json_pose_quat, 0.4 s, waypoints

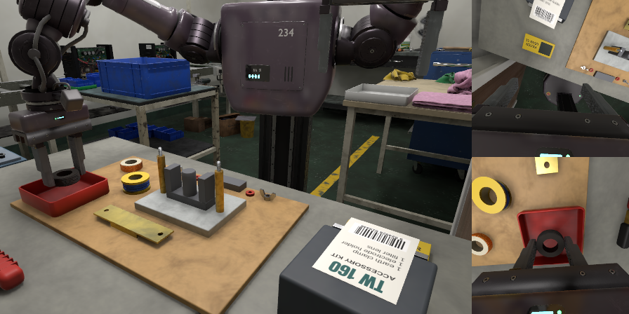R 533 -282 56, 0 0 -100, 97 -22 0, 48. L 451 210 251, 0 0 -100, 0 -100 0, 110. Base. Camera 916 186 288, -88 -32 -36, -34 94 -1
{"right": {"position": [0.533, -0.282, 0.056], "rotation": [0.000, -0.783, -0.623, 0.001], "gripper": 0.048}, "left": {"position": [0.451, 0.210, 0.251], "rotation": [0.000, -1.000, 0.000, 0.001], "gripper": 0.110}, "base": [0.000, 0.000, 0.000]}

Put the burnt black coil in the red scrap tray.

{"right": {"position": [0.538, -0.283, 0.028], "rotation": [0.000, -0.783, -0.622, 0.002], "gripper": 0.038}}
